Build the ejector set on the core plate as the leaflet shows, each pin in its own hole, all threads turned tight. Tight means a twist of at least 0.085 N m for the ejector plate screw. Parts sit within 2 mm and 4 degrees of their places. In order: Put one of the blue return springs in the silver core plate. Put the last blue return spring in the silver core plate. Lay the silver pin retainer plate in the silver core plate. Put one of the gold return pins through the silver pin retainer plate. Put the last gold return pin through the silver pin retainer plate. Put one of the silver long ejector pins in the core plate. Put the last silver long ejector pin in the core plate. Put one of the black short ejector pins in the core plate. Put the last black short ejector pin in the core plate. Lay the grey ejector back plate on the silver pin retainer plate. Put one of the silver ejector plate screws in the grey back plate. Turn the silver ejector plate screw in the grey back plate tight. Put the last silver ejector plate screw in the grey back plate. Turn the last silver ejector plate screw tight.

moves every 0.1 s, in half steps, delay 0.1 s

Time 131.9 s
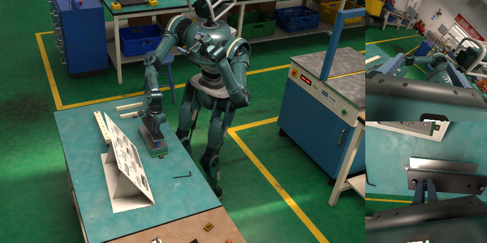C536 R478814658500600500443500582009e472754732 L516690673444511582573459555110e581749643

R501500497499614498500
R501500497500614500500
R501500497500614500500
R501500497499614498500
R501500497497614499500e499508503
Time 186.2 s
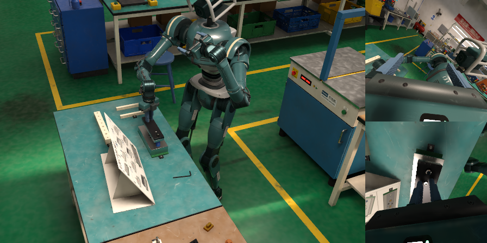C536 R468814684500600500561500580018e456772756 L516690673444511582573459555110e581749643

R500500500500386500500
R500500500500386500500
R500500500500386500500e480472499
R500500500500386500500
R500500500500386500500
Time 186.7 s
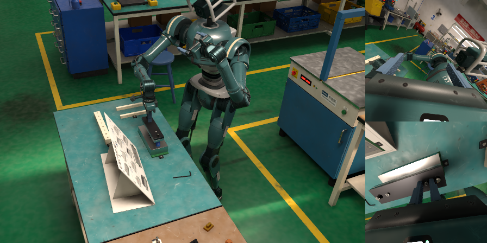C536 R468814684500600500462500593018e451766756 L516690673444511582573459555110e581749643

R501500502500384500500
R500500500498386501500
R500500500498386501500
R500502500501386502500e490476496
R500500500501386502500
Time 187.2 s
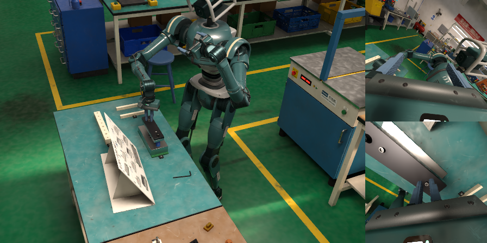C536 R468814684500600500401500514018e448761756 L516690673444511582573459555110e581749643

R500500500500386500500
R500500500500386500500
R500500500500386500500
R500498500500386500500
R500500500501386502500e494478496
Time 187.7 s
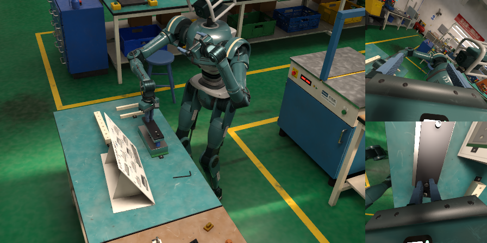C536 R468814684500600500437500422018e446756755 L516690673444511582573459555110e581749643

R500500500500386500500
R500500500500384500500
R500500500500384500500
R500500500498386501500
R501500502500386500500
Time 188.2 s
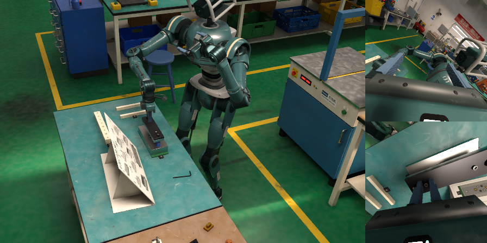C536 R468814684500600500535500406018e445752754 L516690673444511582573459555110e581749643

R498500501500386500500e495480498
R499500498500386500500
R500500500500386500500
R500500500498392501483
R500500500498430501500
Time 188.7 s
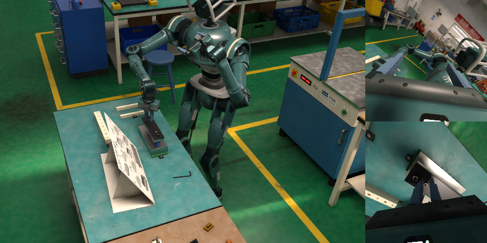C536 R468814684500600500598500482018e444748754 L516690673444511582573459555110e581749643

R501500502500470500500
R503500501
hold
hold
hold
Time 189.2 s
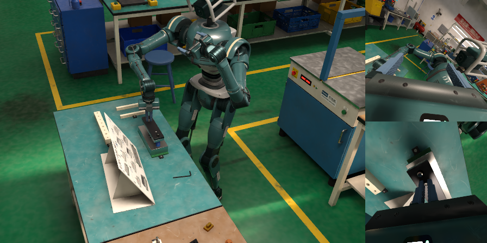C536 R467814684500600500599500514009e444747754 L516690673444511582573459555110e581749643

hold
R503500501502546499500
R503500501502592499500
R503500501499614498500e501508502
R503500501499616498500
R503500501499616498500
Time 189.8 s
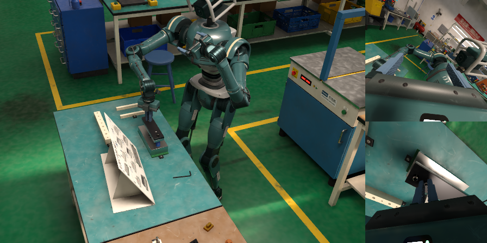C536 R467814684500600500589500454009e444749754 L516690673444511582573459555110e581749643

R503500501502616499500
R503500501502616499500
R503500501499616498500e503512501
R503500501499616498500
R504500500499616498500
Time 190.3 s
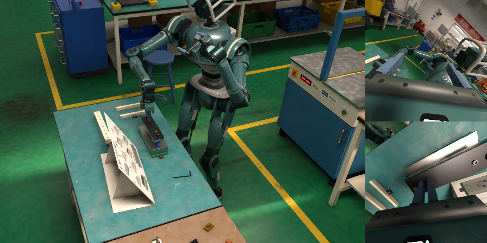C536 R467814684500600500506500400009e445752755 L516690673444511582573459555110e581749643

R504500500501616497500
R504500498499616498500
R504500498499616498500e505514502
R502500499499616498500
R502500499499616498500
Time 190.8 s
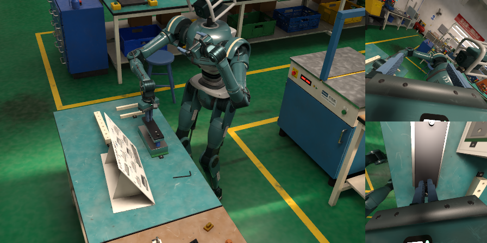C536 R467814684500600500417500444009e446756756 L516690673444511582573459555110e581749643

R504500498499616498500
R504500498501614497500
R504500498499614498500e509516501
R502500499499614498500
R502500499499616498500
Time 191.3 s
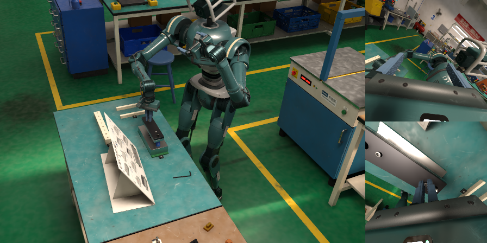C536 R467814684499600500410500543009e448761756 L516690673444511582573459555110e581749643

R502500499499616498500
R502500499499614498500
R502500499499614498500e513520501
R502500499499614498500
R502498499499614498500
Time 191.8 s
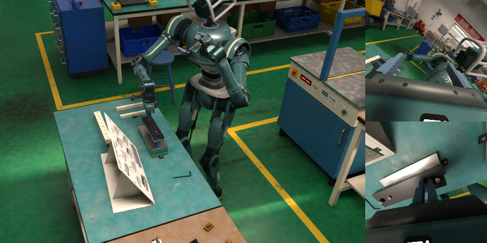C536 R467814684500600500491500600009e451767757 L516690673444511582573459555110e581749643

R502498499499614498500
R501498497499614498500e519522499
R501498497500606500500
R501498497500570500500
R502498499500530500510
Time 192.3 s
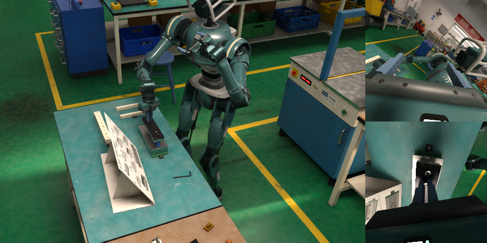C536 R467814684500600501578500563009e456773757 L516690673444511582573459555110e581749643

R502498499498508501508
R500500500500496500500
R500502500500456500500
R500500500500412500500
R500500500500390500500e475472502
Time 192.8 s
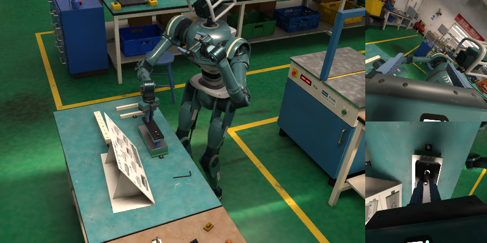C536 R468814684500600500568500573017e457773756 L516690673444511582573459555110e581749643

R500500500500386500500
R498500501500386500500
R500500500500384500500
R500500500500386500500
R500500500500386500500
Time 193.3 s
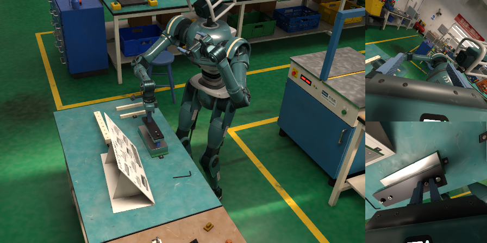C536 R468814684500600500472500596017e452767757 L516690673444511582573459555110e581749643

R500500500500386500500e484474498
R500500500498386501500
R500500500498386501500
R498500501501386502500
R500500500501386502500
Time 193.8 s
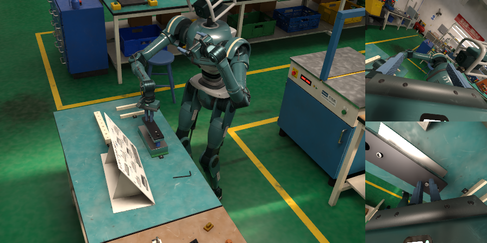C536 R468814684500600499406500535017e448761756 L516690673444511582573459555110e581749643

R500500500500386500500
R501500502500384500500e490476497
R500500500501386502500
R500500500500386500500
R500500500500386500500
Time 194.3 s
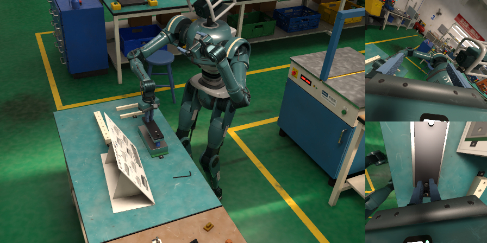C536 R468814684500600500429500429017e446756755 L516690673444511582573459555110e581749643

R498500501500386500500
R500500500500386500500
R500500500500384500500e494480496
R500500500498384501500
R500500500498386501500
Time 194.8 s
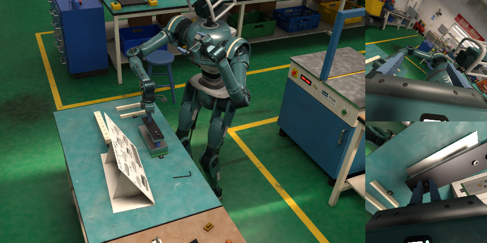C536 R468814684500600500525500403017e445752755 L516690673444511582573459555110e581749643

R500500500500386500500
R500500500501386502500
R500500500500386500500
R500500500500386500500e497484497
R498500501500394500483
